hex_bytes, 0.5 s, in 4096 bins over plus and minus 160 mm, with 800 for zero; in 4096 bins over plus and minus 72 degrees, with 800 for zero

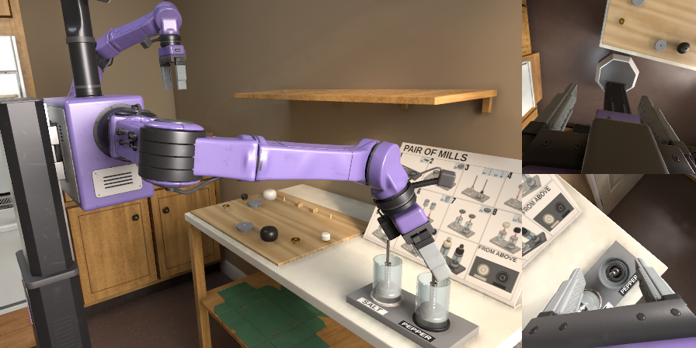R 289 335 639, 50 87 -3, -7 1 -100, 76. L -281 19 1297, 0 100 0, 60 0 -80, 94. Base. Camera 475, -1 24 97, 100 5 0

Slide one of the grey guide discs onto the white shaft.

7316E57316E07EA9F131F800800800800800800000800800800
